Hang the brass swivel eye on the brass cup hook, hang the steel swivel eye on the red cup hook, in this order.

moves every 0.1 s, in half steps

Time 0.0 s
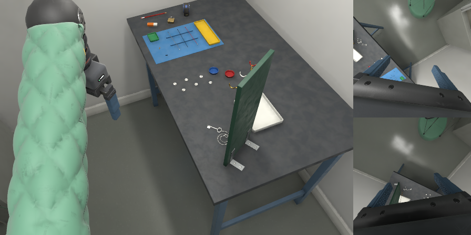C553 R448619354500600500411500546110e457591231 L374601455500600500411500546110e249565473

R496498499 L496498499
R496502499 L496502499
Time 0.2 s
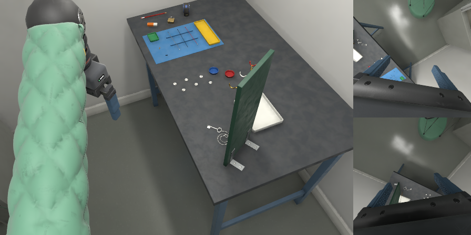C553 R448619354500600500411500546110e457592231 L374601455500600500411500546110e249565473

R497512497e506514508 L496512499e514520502
R497526497e504530507 L496528499e512536501
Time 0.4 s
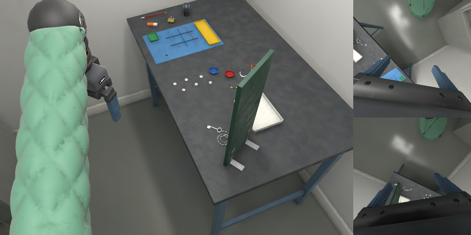C553 R448622354500600500411500546110e457593231 L374603455500600500411500546110e249567473

R496540499e506542508 L497542497e512548503
R496550499e508546509 L496550499e513550506
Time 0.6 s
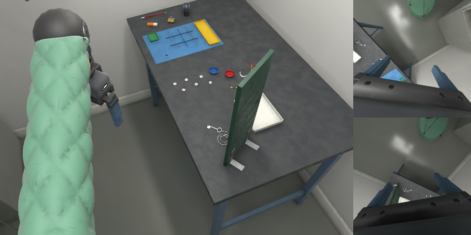C553 R448627354500600500411500546110e457597231 L374609455500600500411500546110e249571473

R496546499e508546509 L496546499e511550505
R496540499e506544508 L496542499e512548503
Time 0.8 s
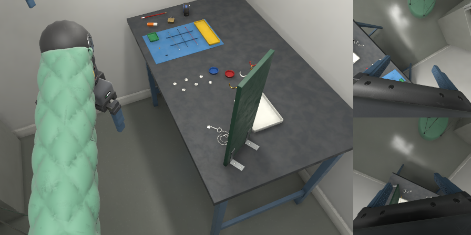C553 R448631354500600500411500546110e457603231 L374613455500600500411500546110e249576473

R497540497e506544508 L495540496e512548503
R495536496e504540507 L495538496e512546503
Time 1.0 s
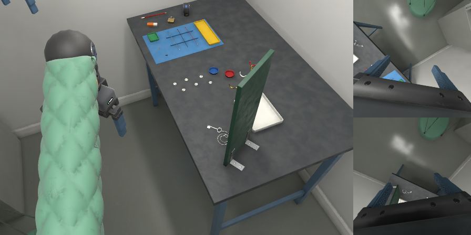C553 R448637354500600500411500546110e457607231 L374619455500600500411500546110e249581473

R495536496e504538509 L496536499e512544501
R496540499e506542510 L496540499e512546501
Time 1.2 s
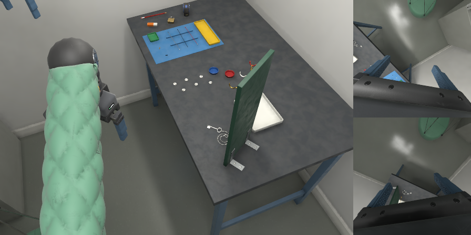C553 R448641354500600500411500546110e457612231 L373623455500600500411500546110e249585473

R498538499e506542510 L496538499e512548501
R498528499e504536509 L496530499e513544499
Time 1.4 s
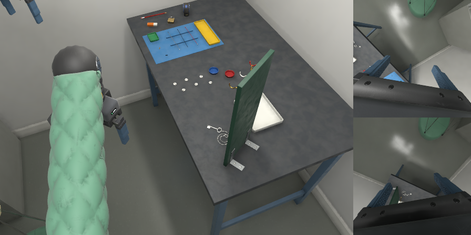C553 R448645354500600500411500546110e457616231 L373627455500600500411500546110e249590473

R496514499e502522509 L496516499e513530499
hold
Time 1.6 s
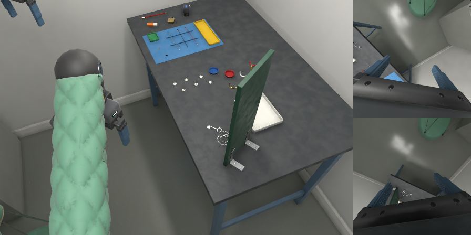C553 R448647354500600500411500546110e457619231 L374629455500600500411500546110e249593473

hold
hold
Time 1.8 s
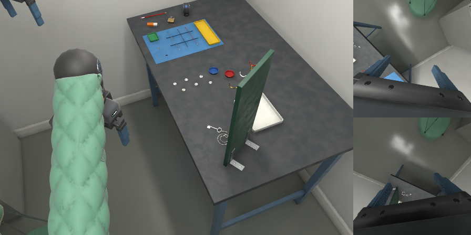C553 R448646354500600500411500546110e457619231 L373628455500600500411500546110e249593473

hold
R498500499500500500460 L498498499
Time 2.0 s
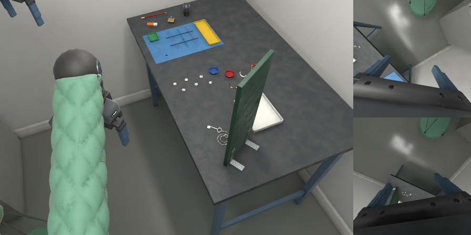C553 R448647354500600500411500546110e457619231 L373629455500600500411500546110e249593473

R505498505499496498460
R513498512497492497460
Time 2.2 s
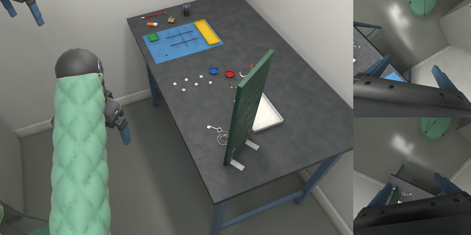C553 R449647354500600500411500545110e457619232 L374629455500600500411500546110e249593473

R526496526495488495500
R539496538492482491460e509452550
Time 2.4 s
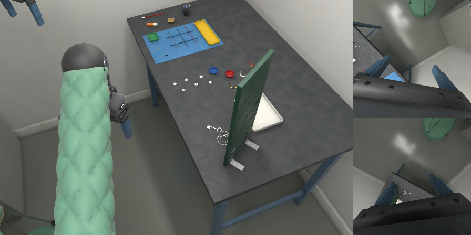C553 R453647358502600497408503539076e458616235 L374628455500600500411500546110e249593473

R553494548489476488460e483402560
R565494558487472488463e461366572
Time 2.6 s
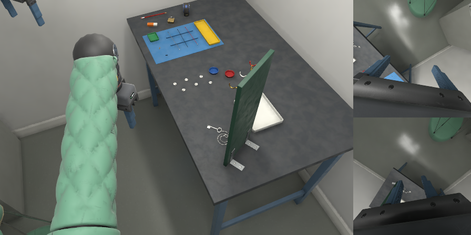C553 R460646364507599492405509530037e456607240 L374629455500600500411500546110e249593473

R571492566485468485500e472384590
R574492569483466485500e500426604
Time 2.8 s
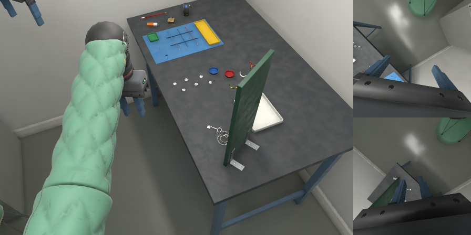C553 R466646369511599489403513522032e452594248 L373629455500600500411500546110e249593473

R582496571483464487500e513448610
R584496572482466489500
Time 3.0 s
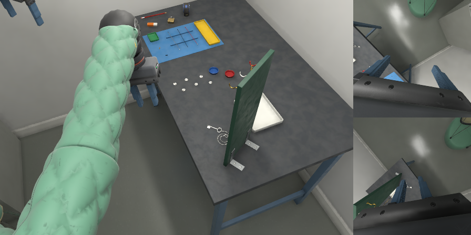C553 R477646379518597483402519504032e453588259 L373629455500600500411500546110e249593473

R582494569480466488500
R580492569479466488500
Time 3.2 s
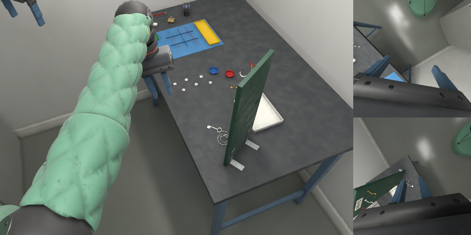C553 R486646386524594478403523490032e454584270 L374629455500600500411500546110e250593473

R576492569479466488500e517484617
R575492571478466490500e519494618
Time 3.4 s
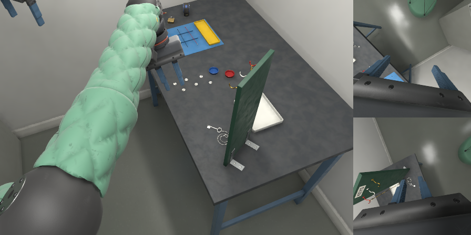C553 R494645394531591473406525476032e455581281 L373629455500600500411500546110e249593473

R580492570476468491500
R580492569476470491500
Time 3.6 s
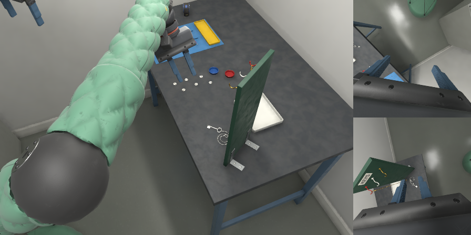C553 R503645402536588469410524464032e456580292 L373629455500600500411500546110e249593473

R578492570475470493500
R580492570473468494500e511514624
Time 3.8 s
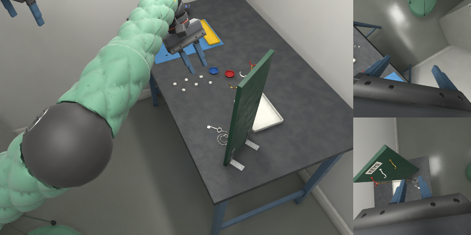C553 R510645408540585465414522455032e456579304 L374629455500600500411500546110e249593473

R580492569473470494500e520534620
R579492566473472494500e516538619
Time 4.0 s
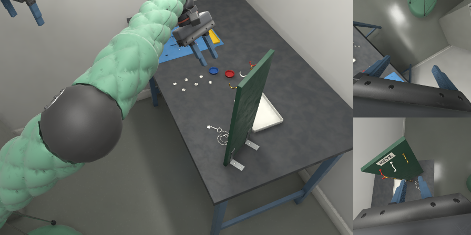C553 R521644417546580460421516441032e458582314 L374629455500600500411500546110e249592473

R578492568471472494500e511540624
R571490564473474494500e510546617
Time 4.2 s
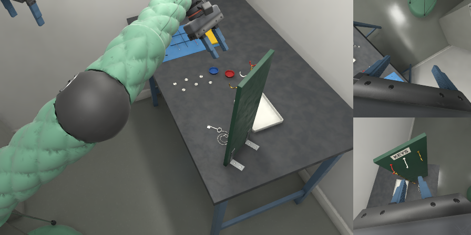C553 R528644423550576458426512434032e459585325 L374629455500600500411500546110e249592473

R561492555474478495500e512554603
R552492544478482496500e507546593
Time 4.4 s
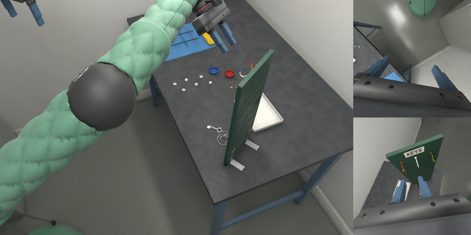C553 R536644430555570454433504426032e460590334 L374629455500600500411500546110e249593472

R535492529486488498500
R520490516492492498500
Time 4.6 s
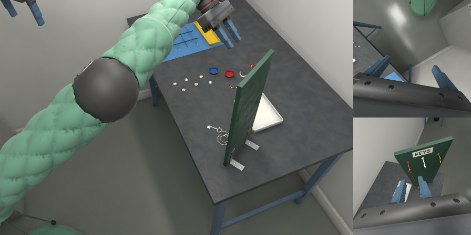C553 R539644433556568453435501424032e460592340 L374629455500600500411500546110e249592472

R509492507
R500492500499498498500
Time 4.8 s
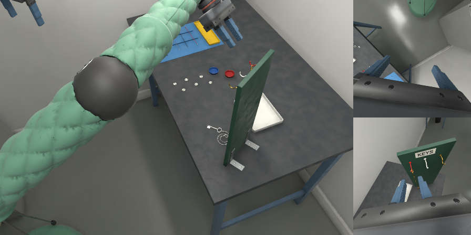C553 R541644434557567453436500423032e460592341 L374629455500600500411500546110e249592472

hold
hold
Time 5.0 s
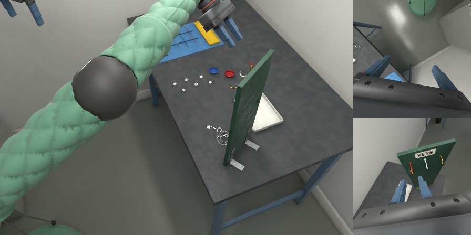C553 R541643434558567453437500423032e460592342 L373628455500600500411500546110e249592472

R498496499
hold
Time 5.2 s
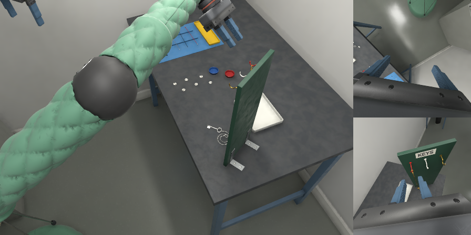C553 R541643434558567453437500423032e460592342 L374629455500600500411500546110e249592473

R499498498498500499500
R500502494495500495500
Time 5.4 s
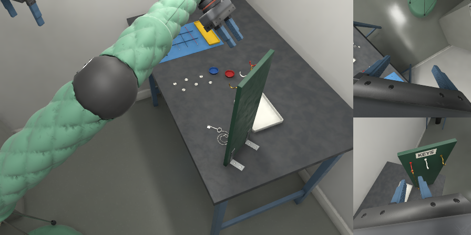C553 R541644434558566452437500423032e460592342 L374629455500600500411500546110e249592473

R505510491493500490500e504522530
R510518486486500484500e513534529
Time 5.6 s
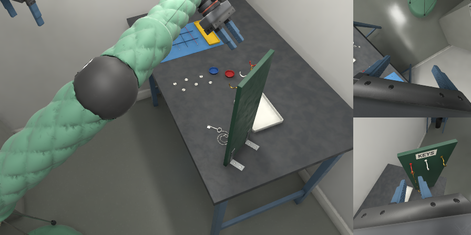C553 R542645433561562450437500423032e460593342 L373629455500600500411500546110e249592473

R518526482482500476500e514540531
R520534481479500471500
